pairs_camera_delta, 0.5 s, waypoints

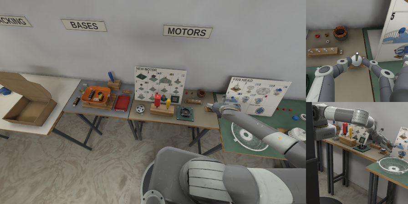R 498 32 964, 16 -11 98, 97 21 -14, 28, tips 0 -27 176, 30 124 157, 0 25 178, -30 125 157. Base. Camera 910, 0 -56 -83

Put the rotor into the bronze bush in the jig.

position x=+2 y=-3 z=+15 rotation rx=+0.1 ry=+0.3 rz=-0.2 grip=-1 thumb thumb_x=+0 thumb_y=+0 thumb_z=+0 index index_x=+0 index_y=+0 index_z=+0 middle middle_x=+0 middle_y=+0 middle_z=+0 ring ring_x=+0 ring_y=+0 ring_z=+0
